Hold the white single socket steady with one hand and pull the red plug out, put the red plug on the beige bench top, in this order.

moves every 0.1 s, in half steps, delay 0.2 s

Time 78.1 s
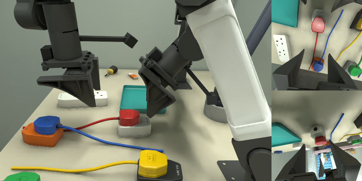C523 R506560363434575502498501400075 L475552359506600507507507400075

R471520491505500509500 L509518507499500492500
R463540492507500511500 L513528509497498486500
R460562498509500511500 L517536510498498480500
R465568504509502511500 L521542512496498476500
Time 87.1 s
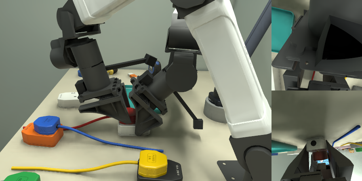C523 R501576363431573505500508400056 L494566363528596500504499400047

R754704633
hold
R729702642
hold
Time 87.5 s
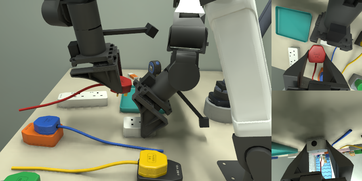C523 R506577362438578503502506400055 L488546369511597522506522403047

R723700642566496386500 L506506501
R500500500500500500500 L500500500500500500500
hold
hold
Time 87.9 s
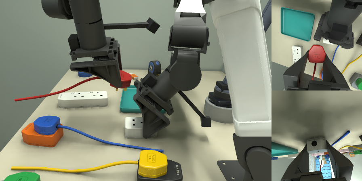C523 R506577362437578503502505400055 L488546369511597522507522403047

hold
hold
hold
hold
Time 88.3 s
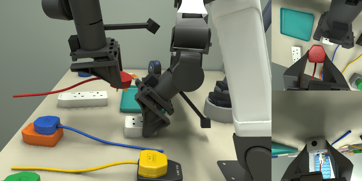C523 R504574361433574502501504400055 L488546369511597522507522403047

hold
hold
hold
hold
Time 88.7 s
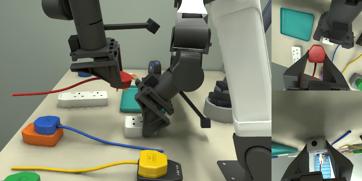C523 R504574361433574502501504400055 L488546369511597522507522403047

hold
L494498501498500500500
R519526506505498488520 L492498503496500500500
L488500503496498498500
R517526506505498488500 L487500505494498497500
L483504506492500497500
